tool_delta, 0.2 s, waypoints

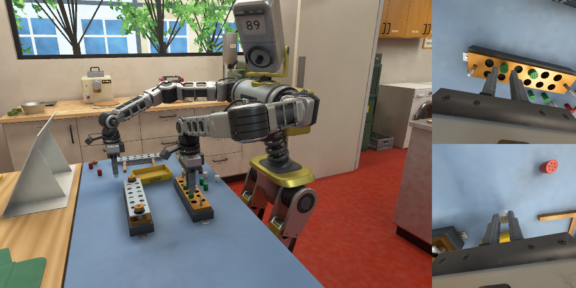R -417 462 1081, 0 100 0, -37 0 93, 17. L -88 430 859, 0 100 0, -36 0 93, 24. Base. Camera 513, 0 31 95, 100 1 0

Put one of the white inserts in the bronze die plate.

R486487475500500500493 L504483485 B500500500
